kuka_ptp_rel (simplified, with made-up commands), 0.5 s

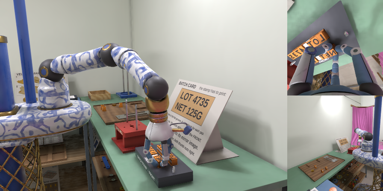R joints 38 75 -50 57 57 70 68, 388 -519 54, 6 3 -100, -88 -47 -7, 14, tips 0 -18 147, 7 4 143, -16 10 147. Torso joints 578. Base. Camera 102 -1217 422, 31 93 -18, 95 -32 -3

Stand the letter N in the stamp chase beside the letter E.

GRIP(24.1)
SET_thumb({thumb_x 0.0, thumb_y -8.6, thumb_z 1.4})
SET_index({index_x 6.3, index_y 3.8, index_z 1.0})
SET_middle({middle_x -8.2, middle_y 5.9, middle_z 1.4})
